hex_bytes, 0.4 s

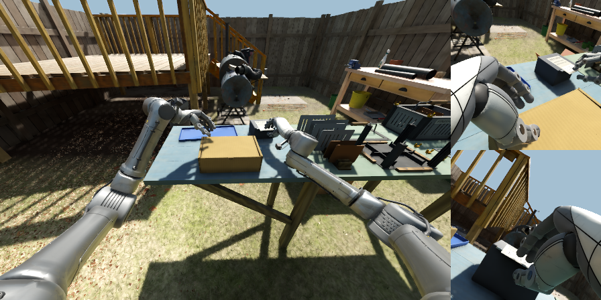R 225 377 699, -25 66 71, -14 -75 65, 18, tips 16 34 134, 25 67 136, 6 68 135, -11 68 131. L -68 321 595, 69 71 -13, -24 5 -97, 34, tips 15 -26 134, 25 -76 136, 6 -76 135, -11 -76 131. Base. Head 0 36. Camera 458, 0 59 81, 100 0 0

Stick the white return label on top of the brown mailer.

7DB86C895800800800F247FC81B8008017AF8028007B78018007B4801800800800800800800ACD800800800800800800800800800800800800800800800800800
